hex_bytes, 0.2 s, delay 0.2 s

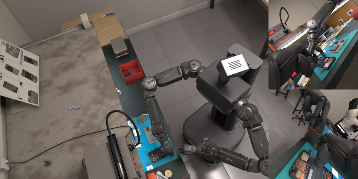R -24 1621 478, 4 99 -9, 45 -10 -89, 10, tips 14 23 91, 15 55 92, 5 37 63, -8 33 55, -18 33 50. L 40 1575 475, -61 79 9, 78 62 -11, 0, tips 18 -37 68, 15 -38 104, 5 -37 63, -8 -34 56, -19 -32 50. Base. Camera 1657, -14 85 51, 99 16 0

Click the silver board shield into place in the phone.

7F67EE87C800800800E31800800800800800800800800800800800800800800800800800800800800800FFF800800800800800800800800800800800800800800800800800800
